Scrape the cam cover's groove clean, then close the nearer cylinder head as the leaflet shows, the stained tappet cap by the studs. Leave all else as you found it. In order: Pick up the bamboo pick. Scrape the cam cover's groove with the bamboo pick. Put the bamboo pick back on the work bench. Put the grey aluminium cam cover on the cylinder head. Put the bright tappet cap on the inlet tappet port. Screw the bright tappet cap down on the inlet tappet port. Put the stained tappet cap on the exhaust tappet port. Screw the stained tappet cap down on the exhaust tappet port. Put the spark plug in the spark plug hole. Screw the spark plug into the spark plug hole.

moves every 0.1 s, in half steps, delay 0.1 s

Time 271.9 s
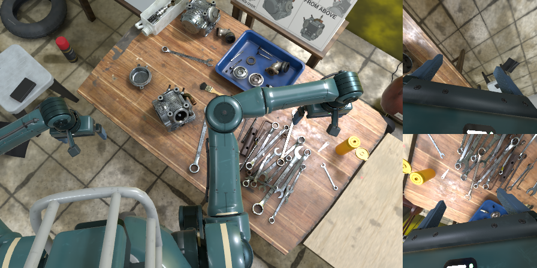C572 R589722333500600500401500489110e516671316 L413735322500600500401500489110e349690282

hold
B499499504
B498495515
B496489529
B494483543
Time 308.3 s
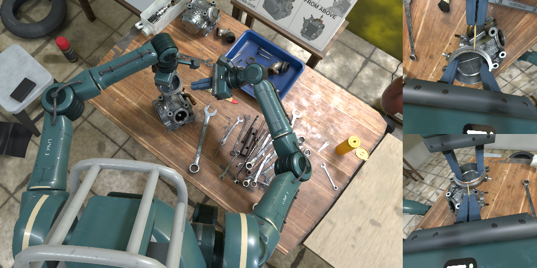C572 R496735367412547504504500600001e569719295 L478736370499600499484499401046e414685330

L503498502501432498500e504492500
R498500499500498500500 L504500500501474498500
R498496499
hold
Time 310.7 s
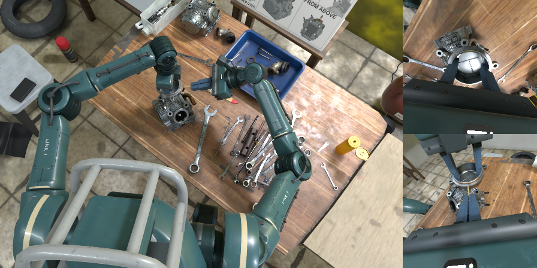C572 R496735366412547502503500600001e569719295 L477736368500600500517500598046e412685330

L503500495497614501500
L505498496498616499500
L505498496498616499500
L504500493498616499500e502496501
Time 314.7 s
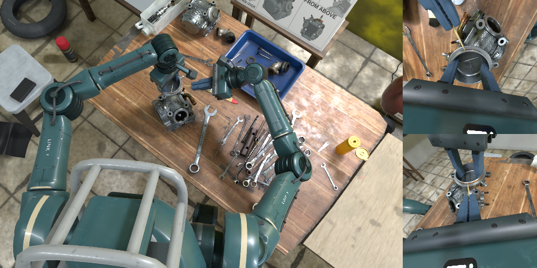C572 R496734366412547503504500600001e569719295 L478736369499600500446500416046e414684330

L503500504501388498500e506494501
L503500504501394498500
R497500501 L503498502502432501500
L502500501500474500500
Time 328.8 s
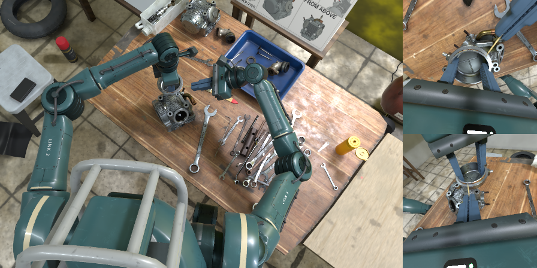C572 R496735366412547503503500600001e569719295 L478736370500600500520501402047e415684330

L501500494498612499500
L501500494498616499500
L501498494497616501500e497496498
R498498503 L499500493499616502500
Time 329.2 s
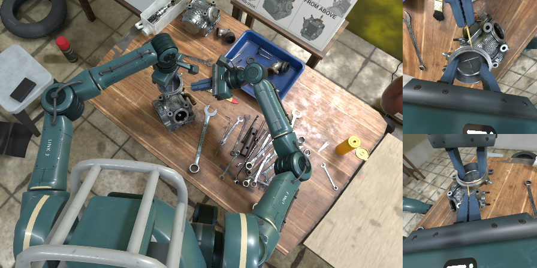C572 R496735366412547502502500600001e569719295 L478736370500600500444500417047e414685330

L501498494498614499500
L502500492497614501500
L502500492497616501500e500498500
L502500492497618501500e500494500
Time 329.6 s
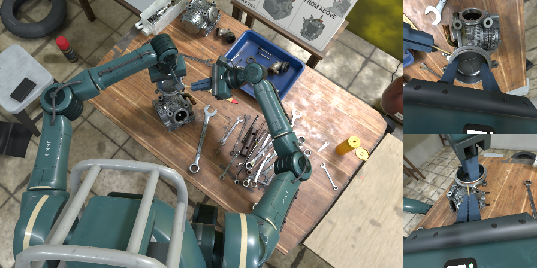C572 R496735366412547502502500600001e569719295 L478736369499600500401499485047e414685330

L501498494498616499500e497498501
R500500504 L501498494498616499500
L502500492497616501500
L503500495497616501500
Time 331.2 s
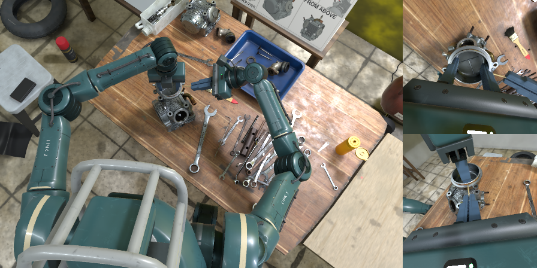C572 R496735366412547502503500600001e569720295 L477736366499600500600501493047e412686330

L504498493498614499500
R497500501 L503500495498606499500
L502500497500568500500
hold
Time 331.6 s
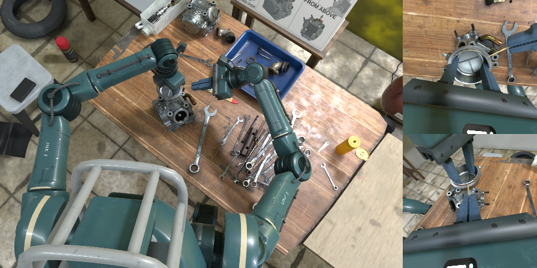C572 R496735366412547503503500600001e569720295 L478736366499600500566500425047e412686330

hold
L503500499498502499500
hold
hold
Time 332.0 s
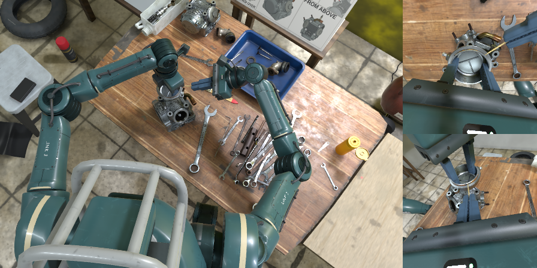C572 R496735366412547503503500600001e569720295 L478736366499600500562500421047e412686330

L502498501501452498500
L501498503501406498500
L499498506503386499500e500496500
L499500506502384501500
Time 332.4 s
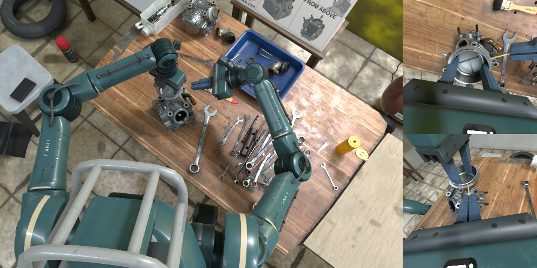C572 R496734367412547504504500600001e569720295 L478736366500600500589500454047e412686330

L502498505502384501500
L500500504503386499500e500500500
R497500498 L501498503503386499500
L500498504501386498500e498494499
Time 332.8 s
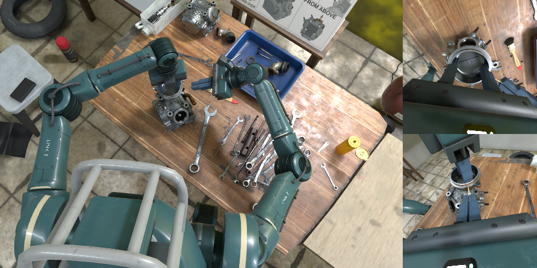C572 R496735367412547504504500600001e569720295 L478736366499600500593501536047e412686330

L503500504501386498500
L502498505502386501500
L501498503502386501500
L501498503501388498500e502498501
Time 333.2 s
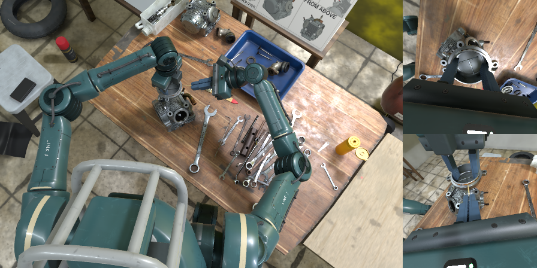C572 R496734367412547504504500600001e569720295 L477736367499600500535501594047e413686330

L503500504501388498500
L503498504503386499500
L503500502503386499500e504494500
Re497502501 L503498502501386498500
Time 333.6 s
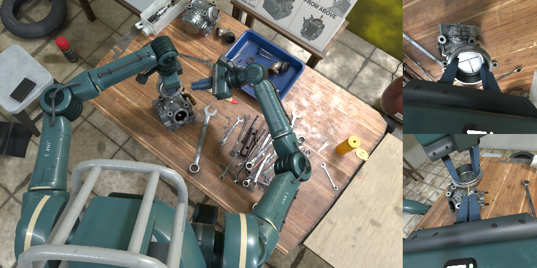C572 R496735367412547504504500600001e569720295 L478736367499600500454500589047e413686330

L503498504501386498500
L503496504503388499500
L503502504500388500500
L503500504501388498500
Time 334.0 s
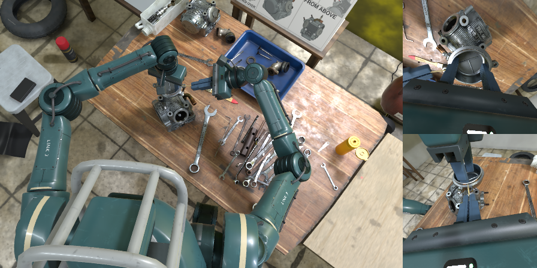C572 R496735367412547503504500600001e569720295 L478736368499600500403499525047e413685330

L503498502503386499500
L503498504503386499500
L504498505501386498500e503498499
L503500504501386498500
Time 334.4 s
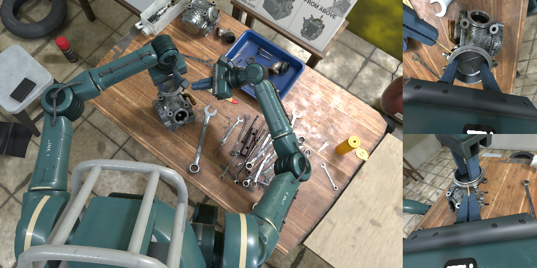C572 R496735367412547503504500600001e569720295 L478736369499600500417499445046e414686330

L503498504501388498500e506492501
R498502499 L503500504501386498500
L504498505503386499500
L503498504502394501500
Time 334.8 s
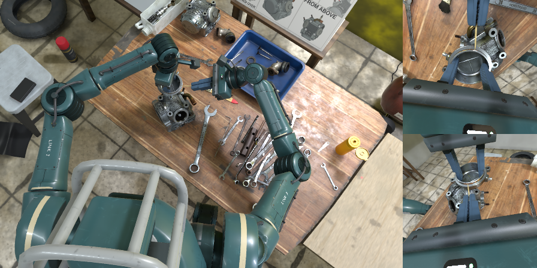C572 R496735367412547503503500600001e569720295 L478736370500600500485500401047e414685330

L503498502500434500500
L502500501501476498500
hold
hold
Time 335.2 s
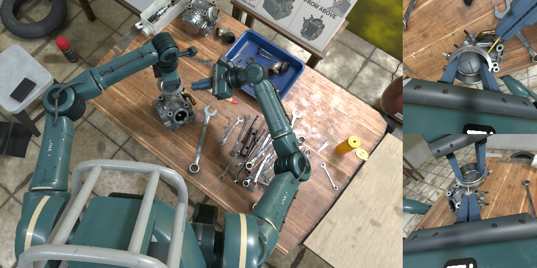C572 R496735367412547503503500600001e569720295 L478736370500600500525500403047e415685330

L501500498498548499500e502494501
L500500496497594501500
L501498494499612502500
R499500502 L502500492498616499500
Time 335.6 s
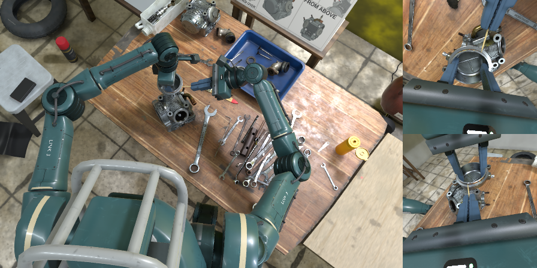C572 R496735366412547502503500600001e569720295 L478736370499600500483500401047e415685330

L501500494498616499500e497496501
L499500493497616501500
L502498492497616501500
L502500492497616501500
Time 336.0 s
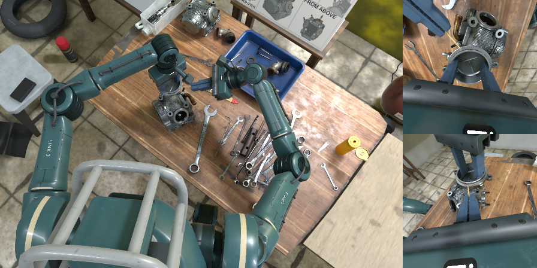C572 R496735366412547502502500600001e569721295 L478736369499600500415500447047e414685330

L502500492498616499500
L502500492498616499500e497496501
L502500492497616501500
L501498494497616501500
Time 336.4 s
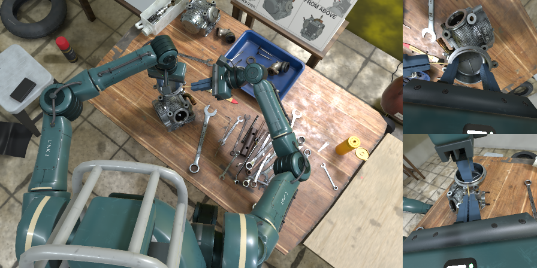C572 R496735366412547502502500600001e569721295 L478736369499600501404499527047e413685330

L501498494497616501500
L501500494497616501500e502496501
R501500503 L503500495497616501500
R499500502 L503500495498618499500
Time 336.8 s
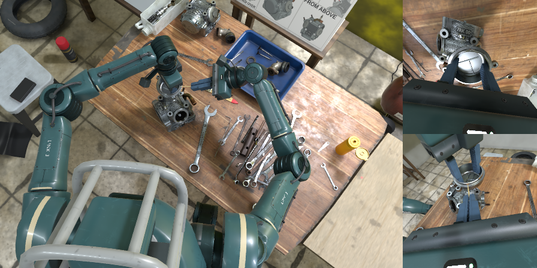C572 R496734366412547502502500600001e569721295 L477736368499600500456499590046e413685330

L503500495498616499500
L501500494497616501500e502496501
L504498493497616501500
L503498495498616499500
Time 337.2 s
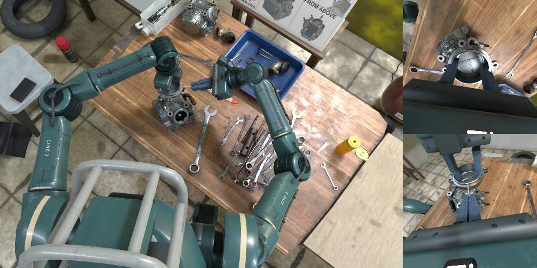C572 R496734366412547502503500600001e569720295 L477736367499600500537500593046e413686330

L503500495498616499500
L503500495498616499500
L503500495498616499500e502494501
L503500495498616499500
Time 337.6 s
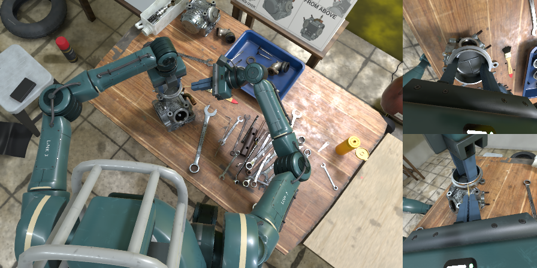C572 R496735366412547502503500600001e569720295 L478736367500600500594500535047e412687330

L503498495498616499500
L504498493499616502500
L504500493499616502500
L506500494498608499500e502496501
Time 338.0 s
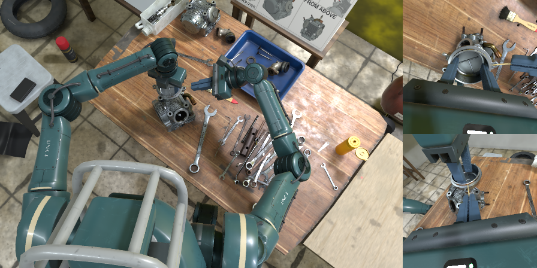C572 R496735366412547503503500600001e569721295 L478736366499600500589501454046e412686330

L505498496498570499500
R497500501 L504498497498528499500
hold
L504500497
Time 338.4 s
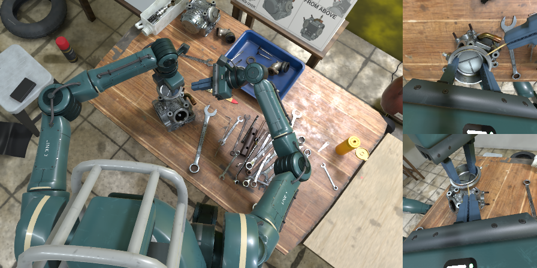C572 R496734366412547503503500600001e569720295 L478736366499600500563500422047e412686330

hold
L504500497501494498500
L503500499501454498500
L501498503501410498500
L499498506502388501500e503494499
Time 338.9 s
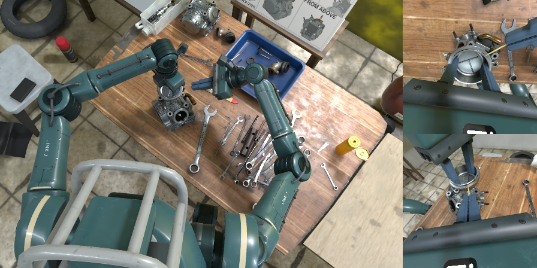C572 R496735367412547503504500600001e569720295 L478736365500600500573500432047e412686330

R497502496 L499500506502382501500
L500498504503382499500
L500500504501382498500
L500498504501382498500e500494500
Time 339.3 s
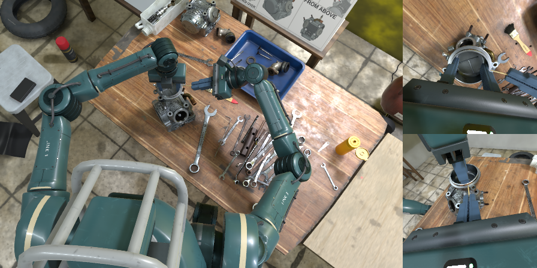C572 R496735367412547504504500600001e569720295 L478736366499600500600501509047e412686330

R497500498 L501498503502382501500
L501498503502382501500
L501500503501382498500
L503500504501384498500e504494500
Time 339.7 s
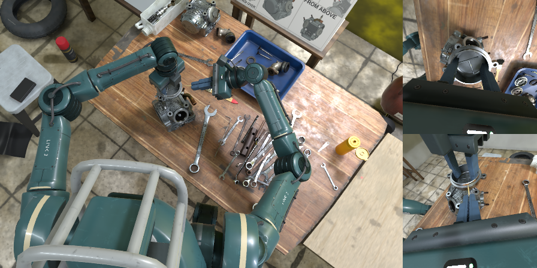C572 R496734367412547503504500600001e569720295 L478736367499600500557501582047e412686330

Re499502502 L503498504502384501500
L503496504502382501500
L503496504503382499500
L501502503501382498500
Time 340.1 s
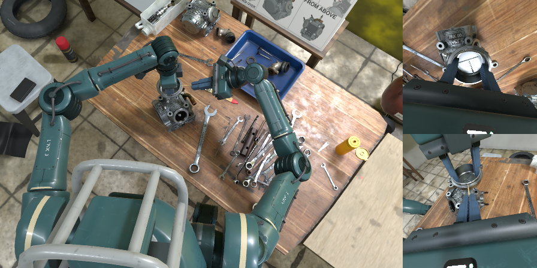C572 R496734367412547504504500600001e569720295 L478736367499600500474500597047e413684330

L503500504501382498500
L503498504503382499500
L503498502503382499500
L503500502501384498500e506494501
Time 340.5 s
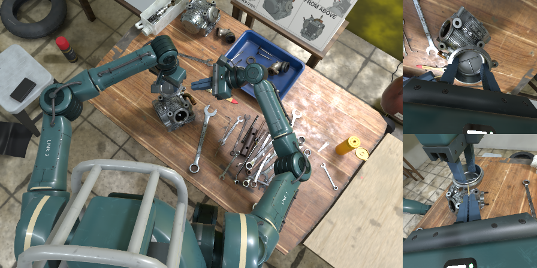C572 R496734367412547503504500600001e569720295 L478736368499600500410499543047e413686330

L503500504501384498500
L503498506501382498500
R498500499 L503498504501382498500
L503498504503384499500e506494501
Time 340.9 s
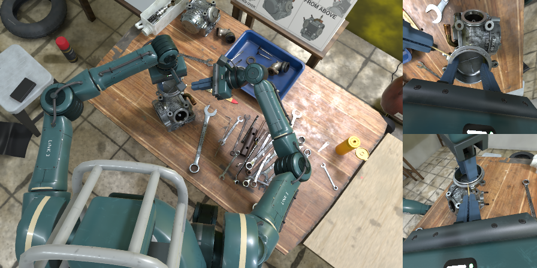C572 R496735367412547503504500600001e569720295 L478736369499600500409499459046e414685330

L503498504503382499500
L503498504501382498500
L503500504501390498500
L503500504500430500500
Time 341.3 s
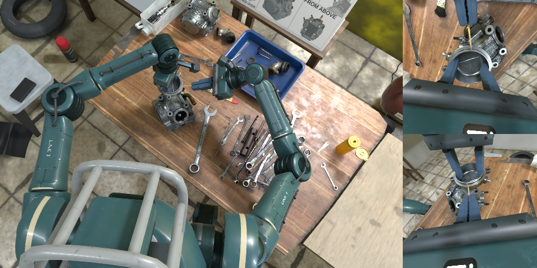C572 R496735367412547503504500600001e569721295 L478736369500600500472500404047e414685330

hold
hold
hold
L501500498500548500500e498494499
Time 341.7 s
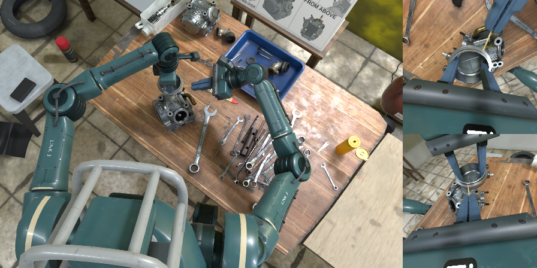C572 R496735366412547503503500600001e569721295 L478736370499600500503500400047e415685330

L500498496500596500500
R499498502 L499498493498618499500
L499500493498620499500e496500503
L501500494497620501500
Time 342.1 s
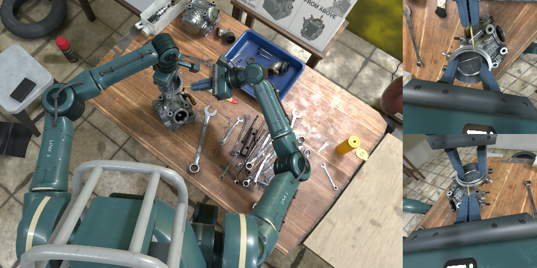C572 R496735366412547502502500600001e569721295 L478736370500600500451500413047e414685330

L501500494497618501500
L502502492497620501500
L500500491497620501500e494500499
R498500503 L499498493497620501500e494496499
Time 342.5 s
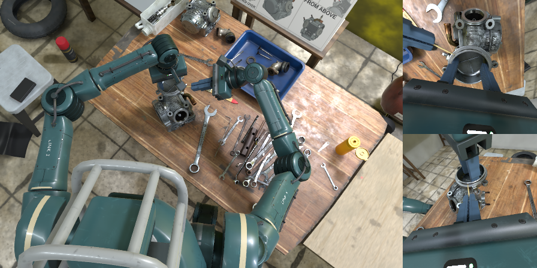C572 R496735366412547502502500600001e569720295 L478736369499600500402499481047e414686330

L501498494498620499500
L501500494497618501500
L501502494497620501500e498498499
L503500495497620501500
